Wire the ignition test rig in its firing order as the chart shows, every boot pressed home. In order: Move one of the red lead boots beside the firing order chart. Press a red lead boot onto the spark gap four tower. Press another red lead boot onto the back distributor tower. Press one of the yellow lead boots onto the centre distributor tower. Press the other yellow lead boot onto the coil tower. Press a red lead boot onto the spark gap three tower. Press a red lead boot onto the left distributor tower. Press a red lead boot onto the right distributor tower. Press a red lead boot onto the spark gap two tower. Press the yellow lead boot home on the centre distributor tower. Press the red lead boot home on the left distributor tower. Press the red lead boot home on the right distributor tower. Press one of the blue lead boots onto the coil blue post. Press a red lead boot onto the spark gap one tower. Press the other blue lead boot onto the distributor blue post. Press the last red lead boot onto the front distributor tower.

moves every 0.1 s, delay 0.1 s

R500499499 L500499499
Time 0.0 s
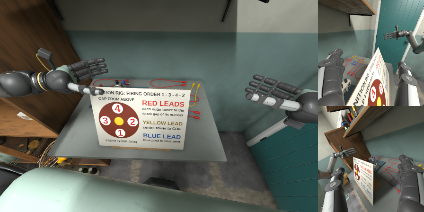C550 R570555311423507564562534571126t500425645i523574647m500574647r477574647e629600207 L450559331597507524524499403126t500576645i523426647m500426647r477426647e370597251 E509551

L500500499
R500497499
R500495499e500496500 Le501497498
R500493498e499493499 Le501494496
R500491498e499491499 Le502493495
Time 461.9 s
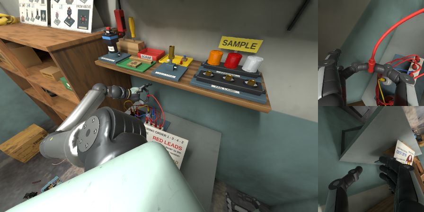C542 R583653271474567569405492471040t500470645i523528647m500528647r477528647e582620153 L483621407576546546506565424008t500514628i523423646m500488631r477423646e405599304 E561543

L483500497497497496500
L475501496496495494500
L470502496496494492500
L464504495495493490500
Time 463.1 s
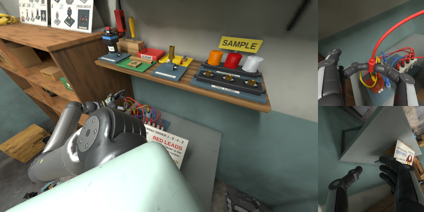C542 R583653271474567569405492471040t500470645i523528647m500528647r477528647e582620153 L441632403575526561553532421008t500514628i523423646m500488631r477423646e407605286 E561543

L469525495492492489500
L473529496491493490500
L479533498491494491500
L489536501491496493500
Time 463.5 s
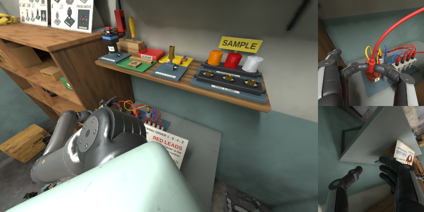C542 R583653271474567569405492471040t500470645i523528647m500528647r477528647e582620153 L429644402572522566564513425008t500514628i523423646m500488631r477423646e408606288 E561543

L498538503491497494500
L509535507492499496500t500491494i500499499m500514492
L518531510494501498500t500492495m500513493
L523524513496503501500t500490494m500515491
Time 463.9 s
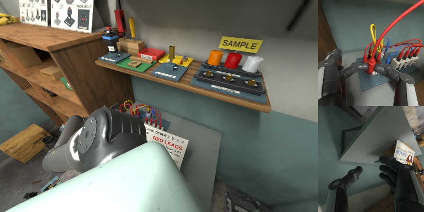C542 R583653271474567569405492471040t500470645i523528647m500528647r477528647e582620153 L432660405573525564566500425008t500514628i523423645m500488631r477423646e411608297 E561543

L525518513497504502500t500491495m500514492
L524512511498504502500t500489493m500517490
L521508509499503502500t500490494i500501501m500516491
L518505507499503502500t500492495m500513493
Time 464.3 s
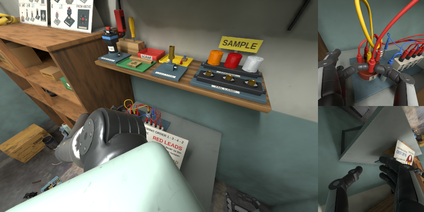C542 R583653271474567569405492471040t500470645i523528647m500528647r477528647e582620152 L442667410576528559562499421008t500514628i523422645m500488631r477423646e414609305 E561543

L513502505500503501500
hold
L502499500500500500500
hold
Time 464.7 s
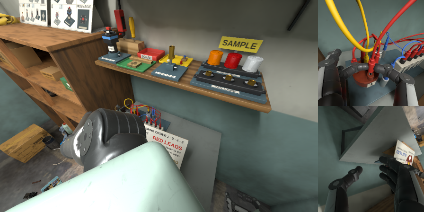C542 R583653271474567569405492471040t500470645i523528647m500528647r477528647e582620152 L446668412577529557560500420008t500514628i523423646m500488631r477423646e415609308 E561543

hold
hold
hold
hold
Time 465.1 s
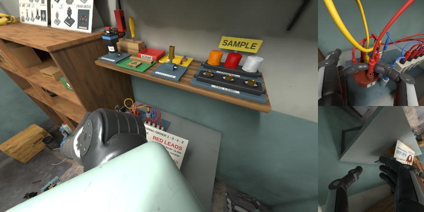C542 R583653271474567569405492471040t500470645i523528647m500528647r477528647e582620153 L446668412577529557560500420008t500514628i523423646m500488631r477423646e415610308 E561543

hold
L499502498
L499506497501500499500
L500506498
L501504499
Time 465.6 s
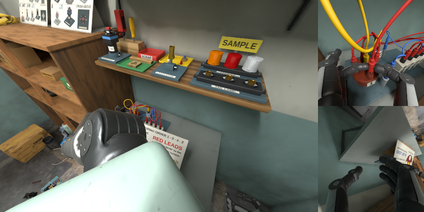C542 R583653271474567569405492471040t500470645i523528647m500528647r477528647e582620153 L446670411577528557560500420008t500514628i523423646m500488631r477423646e416610309 E561543

L501502500
L501502499
L500502499
L500503498
